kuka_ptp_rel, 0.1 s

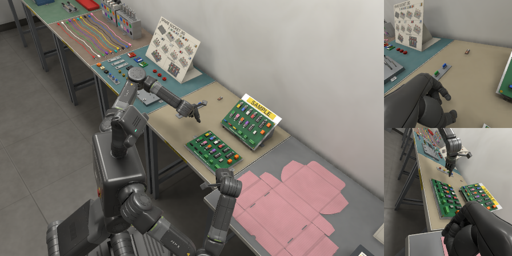R joints 60 49 -26 116 97 -85 -17, 429 -164 126, 5 17 -98, 31 94 18, 0, tips 21 44 80, 17 47 124, 6 44 74, -10 40 66, -22 38 60. L joints 120 56 -117 115 56 -89 144, 535 325 64, 40 -11 -91, -27 -96 0, 11, tips 15 -30 124, 15 -67 126, 6 -44 75, -10 -40 66, -22 -39 60. Torso joints 214. Base. Camera -55 -916 1346, 29 65 -70, 93 -36 5

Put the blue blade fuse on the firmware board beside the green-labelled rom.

R: PTP_REL {A1 -0.01, A2 -3.50, A3 -2.05, A4 -1.05, A5 -1.25, A6 1.14, A7 -1.41}
L: PTP_REL {A1 -0.84, A2 0.67, A3 -1.30, A4 -1.61, A5 -2.56, A6 0.15, A7 4.15}
L: GRIP(11.2)
L: SET_thumb({thumb_x 0.1, thumb_y 1.6, thumb_z 1.0})
L: SET_index({index_x 0.0, index_y 1.7, index_z 1.1})
SET_torso({t1 2.6})
